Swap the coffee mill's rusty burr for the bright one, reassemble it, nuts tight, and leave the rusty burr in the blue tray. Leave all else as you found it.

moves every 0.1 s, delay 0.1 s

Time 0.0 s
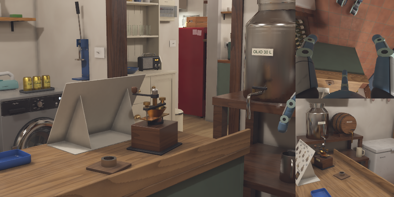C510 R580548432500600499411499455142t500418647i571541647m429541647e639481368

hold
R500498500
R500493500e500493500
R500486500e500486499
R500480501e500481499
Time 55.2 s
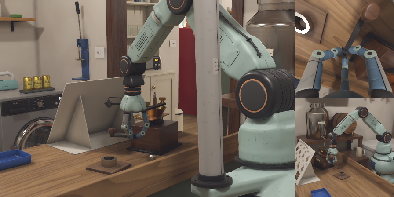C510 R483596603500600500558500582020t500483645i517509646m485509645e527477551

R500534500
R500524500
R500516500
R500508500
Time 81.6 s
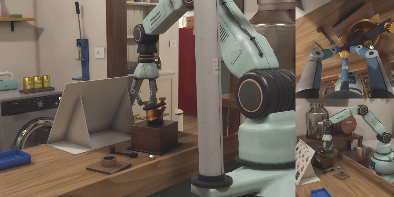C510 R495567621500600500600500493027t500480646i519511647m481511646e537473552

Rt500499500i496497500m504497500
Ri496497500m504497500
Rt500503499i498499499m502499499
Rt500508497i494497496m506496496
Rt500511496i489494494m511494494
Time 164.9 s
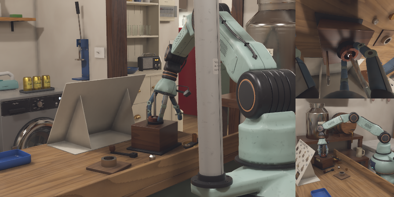C510 R506584637472594480425466444105t500388626i531516653m469515653e547492573

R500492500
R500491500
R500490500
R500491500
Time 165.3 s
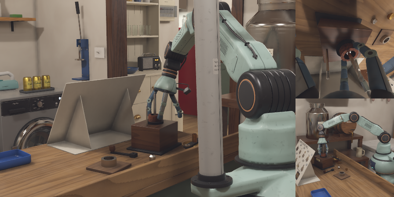C510 R506581637472594480425466444105t500388626i531516653m469515653e547491572

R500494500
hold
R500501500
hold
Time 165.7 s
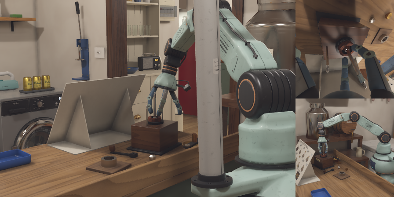C510 R506579637472594480425466444096t500388626i524515652m476514652e547490571

Ri506502499m494503499
hold
Ri506503499m494503499
Ri506503498m494503498
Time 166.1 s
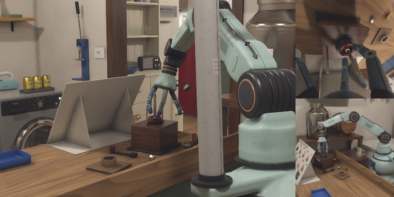C510 R506579637472594480425466444100t500388626i527516652m473516651e547490571

Ri506503498m494503498
Ri505503498m494503498
Ri505503498m495503498
Ri505503498m495503498
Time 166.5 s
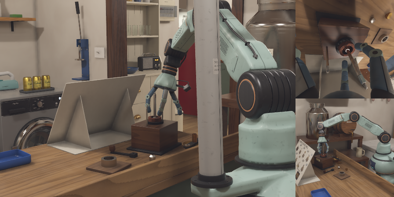C510 R506579637472594480425466444110t500388626i534519649m466519649e547490571

Ri504503498
hold
hold
hold
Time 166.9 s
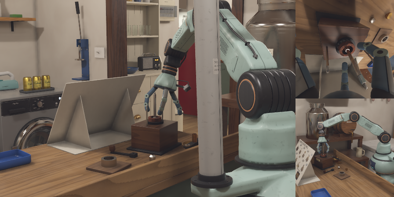C510 R506579637472594480425466444118t500388626i539523647m462522647e547490571

hold
R501504500
R501508500
R501510500
R501509501
R501509501
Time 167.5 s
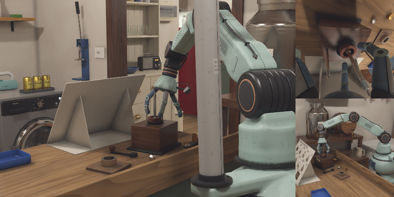C510 R506582637472594480425466444118t500388626i539523647m462522647e547491572

R501508501
R501505500
hold
hold
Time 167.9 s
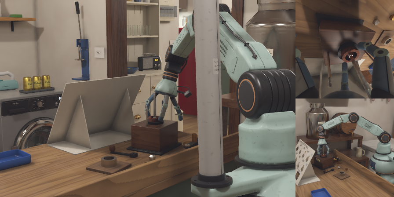C510 R507585637472594480425466444118t500388626i539523647m461522647e547493573

hold
Ri492495501m508495501
Ri495497502m505497502
Ri495497502m505497502
Ri495497502m506497502
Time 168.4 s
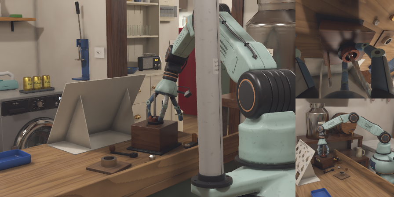C510 R507585637472594480425466444111t500388626i534520648m466519649e547492573

Ri495497502
Ri495497502m506497502
R500501500i495497502
Ri494497501m506497501
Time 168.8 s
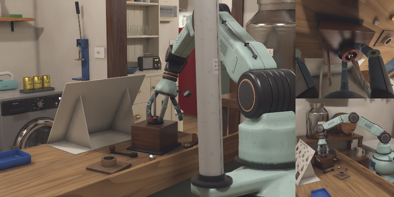C510 R507585637472594480425466444107t500388626i531518651m468518651e547492573

Ri492496500m509497500
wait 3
R500501499
hold
R499500499
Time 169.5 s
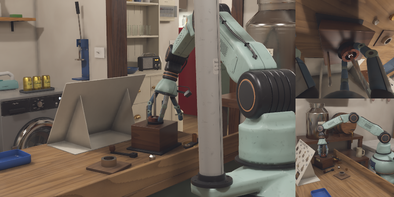C510 R507584637472594480425466444106t500388626i531517653m468517653e547492573

hold
R500499500
R500497500
R500496500
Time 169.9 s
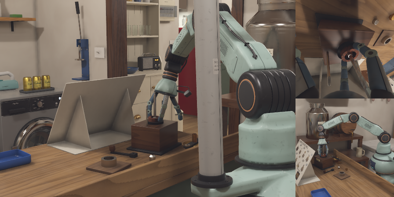C510 R506584637472594480425466444105t500388626i531516653m468516653e547492573

R500495500
R500493500
R500490500
R500489500
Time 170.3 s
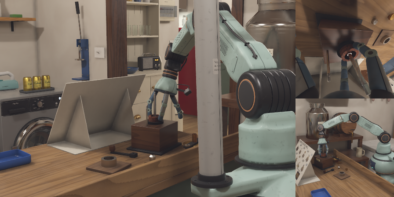C510 R506582637472594480425466444105t500388626i531515653m469516653e547491572

R500491500
R500495500499500500500
hold
hold
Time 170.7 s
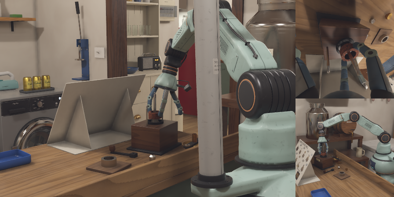C510 R506579637472594480425466444105t500388626i531515653m469516653e547490572

hold
R500491500
R500483500
R500475499
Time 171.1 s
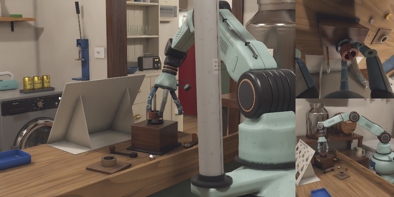C510 R506577637473594479425466444105t500388626i531515653m469516653e547490571

R500469499
R500465500
R500465500
R500465500
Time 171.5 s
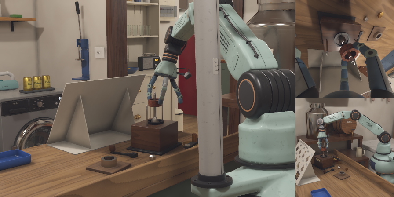C510 R506565637473594479425466444105t500388626i531515653m469516653e548486569

R500465500
R501467500
R501469500
R500476500
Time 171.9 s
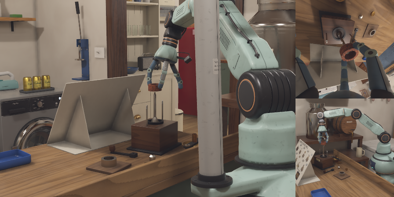C510 R506550637473594480425466444105t500388626i531515653m469516653e549483567

R500484500
R500492500
hold
hold
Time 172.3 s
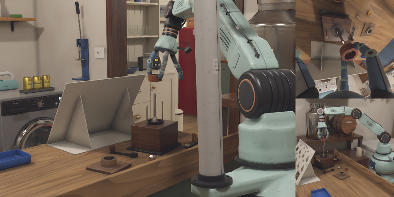C510 R506542637473594479425466444105t500388626i531515653m469516653e549483567

hold
B499502500
B498507500
B496512500
